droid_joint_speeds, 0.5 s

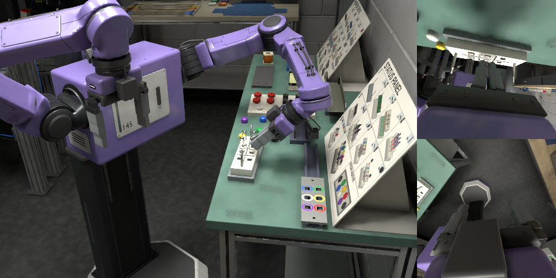R joints 170 48 43 106 1 -124 83, 390 -251 281, 0 0 -100, 0 -100 0, 94. L joints 117 45 57 94 7 -114 -77, 409 165 72, -62 -34 -71, 47 -88 0, 10. Torso joints 654. Camera 1029 -677 672, -60 63 -49, 74 67 -4

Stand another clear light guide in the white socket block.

[0.00, 0.00, 0.00, 0.00, 0.00, 0.00, 0.00, 0.00, 0.00, 0.00, 0.00, 0.00, 0.00, 0.00, 0.00, 0.73, 0.000]
